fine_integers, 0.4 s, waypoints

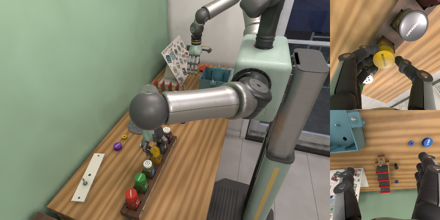R 400 -335 269, 1 0 -100, 0 100 0, 126, tips 0 -75 145, 23 74 147, 0 74 147, -23 74 147. L 426 257 116, 0 0 -100, -83 -55 0, 43, tips 0 29 145, 23 -21 146, 0 -32 147, -23 -21 146. Base. Camera 93 856 859, 33 -73 -60, -93 -37 -5
39996,-33547,26918,4,31342,-34,12610,0,-7532,14508,2303,7365,14673,0,7365,14673,-2303,7365,14673,42582,25747,11634,-27674,14860,80,4300,0,2903,14476,2303,-2072,14619,0,-3167,14733,-2303,-2149,14606,0,0,0

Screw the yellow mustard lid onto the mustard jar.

40023,-33541,26914,3,31333,-33,12610,0,-7528,14510,2303,7360,14675,0,7360,14675,-2303,7360,14675,42597,25731,12310,-27708,14825,109,5367,0,3643,14475,2303,-3053,14608,0,-3818,14667,-2303,-3083,14596,2,3,1
